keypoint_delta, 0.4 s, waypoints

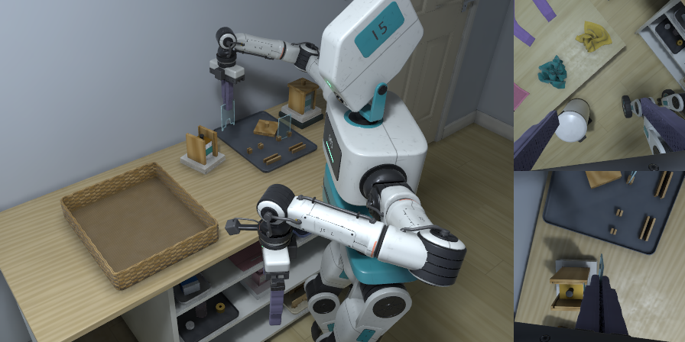R -90 956 1652, 0 100 0, 73 -1 -68, 2. L 47 904 749, 0 100 0, -8 0 100, 128. Base. Camera 1196, 1 60 80, 100 -2 0

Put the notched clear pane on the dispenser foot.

R438489465501499495497500504 L500500500500500500500500500 B500500500
